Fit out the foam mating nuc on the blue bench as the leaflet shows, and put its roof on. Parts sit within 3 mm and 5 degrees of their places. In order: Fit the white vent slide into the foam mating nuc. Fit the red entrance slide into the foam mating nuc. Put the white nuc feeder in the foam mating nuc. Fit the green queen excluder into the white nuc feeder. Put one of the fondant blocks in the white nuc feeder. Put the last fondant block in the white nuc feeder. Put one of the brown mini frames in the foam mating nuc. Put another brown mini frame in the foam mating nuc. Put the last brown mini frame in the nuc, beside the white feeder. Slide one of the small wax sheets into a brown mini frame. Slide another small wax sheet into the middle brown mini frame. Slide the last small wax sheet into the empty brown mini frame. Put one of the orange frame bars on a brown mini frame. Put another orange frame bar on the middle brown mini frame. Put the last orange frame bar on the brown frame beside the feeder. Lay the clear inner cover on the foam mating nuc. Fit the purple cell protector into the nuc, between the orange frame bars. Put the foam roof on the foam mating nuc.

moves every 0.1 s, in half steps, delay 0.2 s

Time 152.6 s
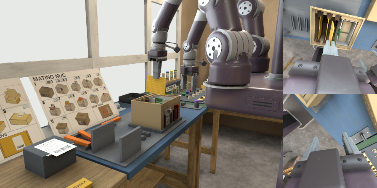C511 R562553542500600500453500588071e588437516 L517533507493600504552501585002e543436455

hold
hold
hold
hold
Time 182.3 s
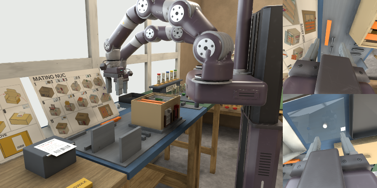C511 R462570592500600500555500584061e515477561 L463552512501600500583499445060e508456474

hold
hold
hold
hold
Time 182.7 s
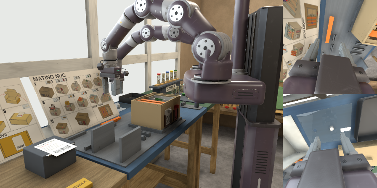C511 R458569590499600500552500585061e511477561 L462551510500600500585500447060e506457473

hold
hold
L506512498
L506532502
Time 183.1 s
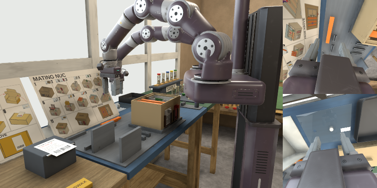C511 R458570591500600500553500585061e511477561 L461552510500600500585500447060e506457473

L502556502500500502500
L500568498
L502564496500500502500
L502550496
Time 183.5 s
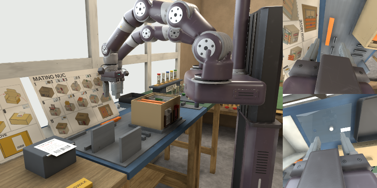C511 R458570591499600500553500585061e511477561 L461558511500600500585500447060e505461475

L502526498500502502500
L502506498
R502498498
hold
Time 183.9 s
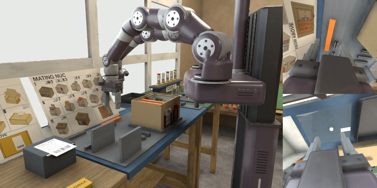C511 R458570591499600500553500585061e511477561 L461569511499600499585500447060e503468477

L502502498500500500478
L502516498
L502532498502500500500
L502542498
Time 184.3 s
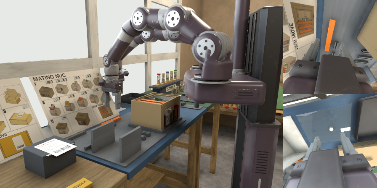C511 R458570591500600500553500585061e511477561 L462570511499600499584500446049e503468477

L502544498502500498500
L502540498
L502536498
L500530498
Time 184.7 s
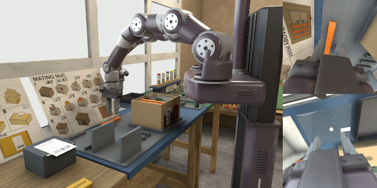C511 R458570591499600500553500585061e511477561 L462580511500600500584500446038e501476479

L502524498
L502512498
hold
hold
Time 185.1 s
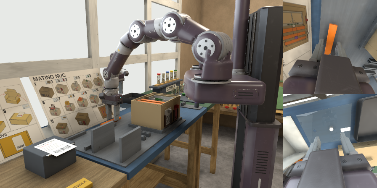C511 R458570591499600500553500585061e511477561 L462586511500600500584500446038e500480479

L500496498500500502462
L500498498
hold
hold
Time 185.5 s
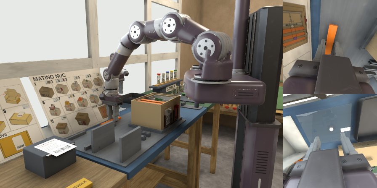C511 R458570591500600500553500585061e511477561 L462586511499600500584501446019e500480479

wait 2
L502476498500496500500
L502452498500492500500
L502438498500482500500
L504434498500470498500
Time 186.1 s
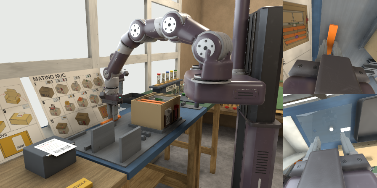C511 R458570591500600500553500585061e511477561 L462583511499600500585501448019e500479479

L508434499500464498500
L512438497500464498500
L516442497500464498500
L522448497498464498500
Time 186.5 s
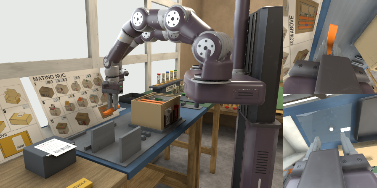C511 R458570591500600500553500585061e511477561 L463569511499600500595501468019e503468477

L528452498498464500500
L530456498500464500500
L536460498500464498500
L542464499500464498500
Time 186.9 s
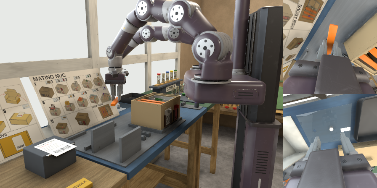C511 R458570591500600500553500585061e511477561 L467559511499600500600501495019e508459475

L546468499500464498500
L550472499500464498500
L556478500498464500500
L560482498498464500500
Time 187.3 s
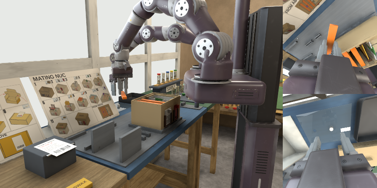C511 R458570591500600500553500585061e511477561 L478551511500600500597500526019e516449474

L564486498500464498500
L568488498500464498500
L570490499500464498500
L570490499500464498500
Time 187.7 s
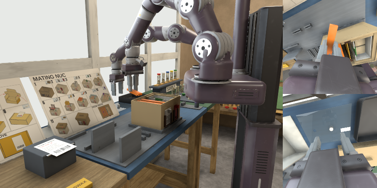C511 R458570591500600500553500585061e511477561 L489548512499600500588501548019e522444473

L570490499500464498500
L568492498500464498500
L564496498500464498500
L554504498500466498500
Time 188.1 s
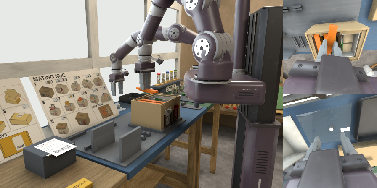C511 R458570591500600500553500585061e511477561 L506546512499600500569500573019e532438472

L534518498500476498500
L514530499500484500500
L504522498500492500500
hold
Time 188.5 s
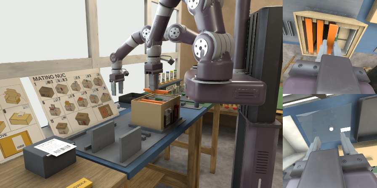C511 R458570591500600500553500585061e511477561 L514550512500600500553500585019e535439473

hold
hold
L502510496
L502520496
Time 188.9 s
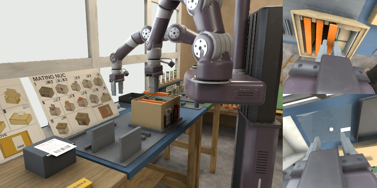C511 R458570591500600500553500585061e511477561 L514551512500600500552500585019e535440474

L502524496
L502522498
L502518498
L502512496
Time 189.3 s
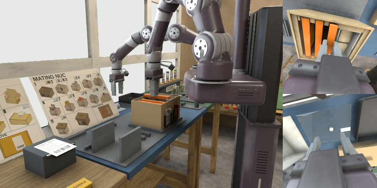C511 R458570591500600500553500585061e511477561 L514555512500600500553500585019e534442476

L500510496
L500510498
hold
L502500498
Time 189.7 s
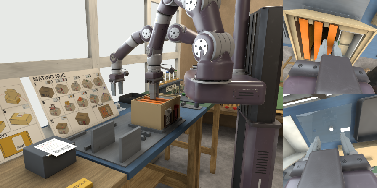C511 R458570591499600500553500585061e511477561 L514559512500600500553500585019e533444477

hold
hold
L502498498500500500510
L502498498500500500507
hold
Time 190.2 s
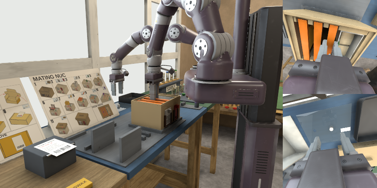C511 R458570591500600500553500585061e511477561 L514559512500600500553500585019e533444478

hold
R502500498500500500474 L500496496
R504516498 L500478496
R506536500 L497460492
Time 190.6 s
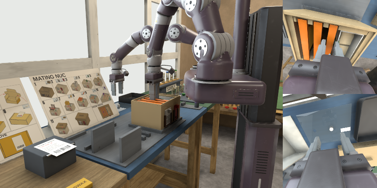C511 R458570591500600500553500585061e511477561 L514559512500600500553500585026e533444477

R508552503 L486464475
R508558503 L469478456
R504552500 L452492433
R502542498 L439500416500500500540
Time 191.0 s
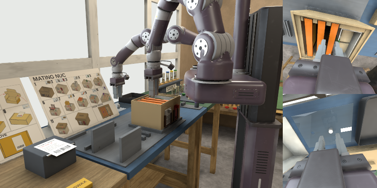C511 R459579591500600500553500585035e510485562 L512553508500600500553500585026e533439472

R502534498 L434502409500500502540
R502526498500500500466 L436502408500500502540
R502514498 L436502408498500502515
L438502410
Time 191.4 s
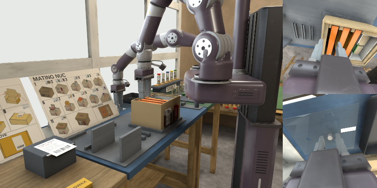C511 R459588592500600500553500585035e509491563 L500553493500600501553499585055e527438464

L445502422
L458502439
L478502465
L493500488
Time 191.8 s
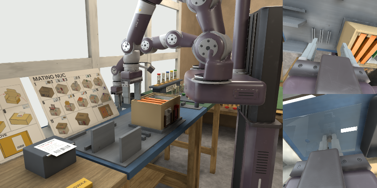C511 R459589592500600500552500585015e509493563 L486553474500600501553499585070e519438453

hold
hold
hold
hold
